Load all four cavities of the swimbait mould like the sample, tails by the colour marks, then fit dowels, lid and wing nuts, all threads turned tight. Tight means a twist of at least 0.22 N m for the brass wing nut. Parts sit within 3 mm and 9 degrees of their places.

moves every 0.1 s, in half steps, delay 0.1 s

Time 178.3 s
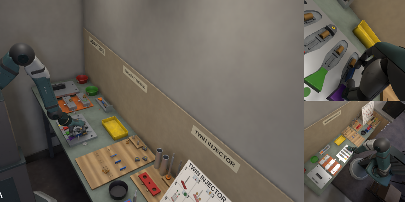C535 R419761518508599493582498557016t517524607i518568608m507544565e373624492

hold
hold
R500494500
R500490500
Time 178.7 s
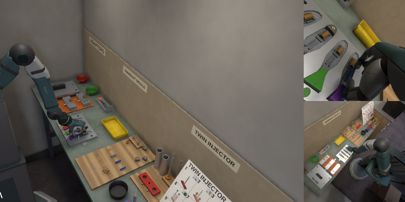C535 R419761518508599493582498557017t518524607i518568608m506545564e373624492

R500484500
R500480502500498498500
R501474512494486493500
R497472525487472486500
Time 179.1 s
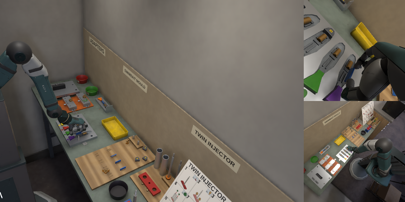C535 R420757519509599492581497558017t518524607i518568608m506545564e371622491

R496472540479458480500
R496476548477450476500
R497480544479454478500
R497484533484466483500
